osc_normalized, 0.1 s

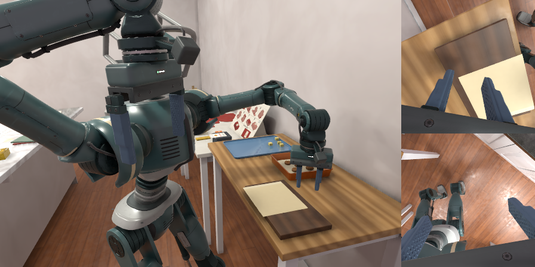R 293 -296 432, 0 0 -100, 0 -100 0, 110. L 487 145 154, 0 1 -100, -99 -11 0, 41. Base. Camera 535 -559 563, -49 81 -33, 86 50 -5

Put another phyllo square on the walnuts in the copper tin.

[0.000, 0.000, 0.000, 0.000, 0.000, 0.000, -1.00, 0.000, 0.000, 0.000, 0.000, 0.000, 0.000, 0.26, -0.008, -0.007, -0.012]
